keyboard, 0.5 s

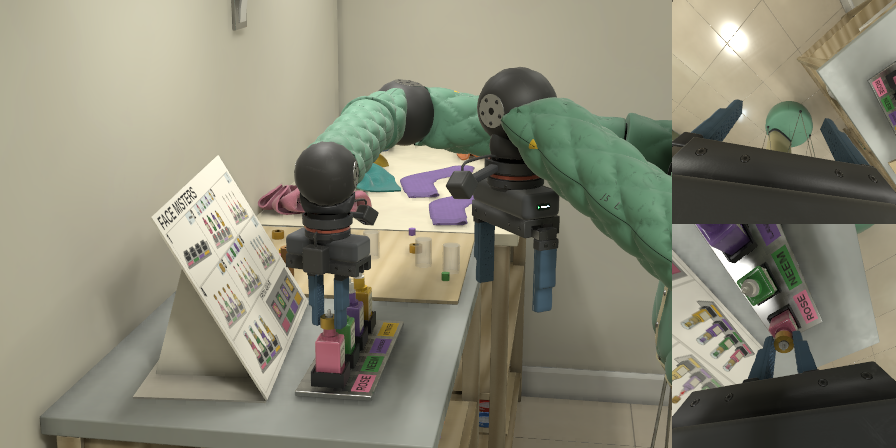R -17 536 1494, 0 100 0, 88 0 -47, 25. L 198 407 1234, 0 100 0, -41 0 91, 110. Camera 642, 0 26 97, 100 1 0

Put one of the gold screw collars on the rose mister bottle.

R> f3 e17 x25
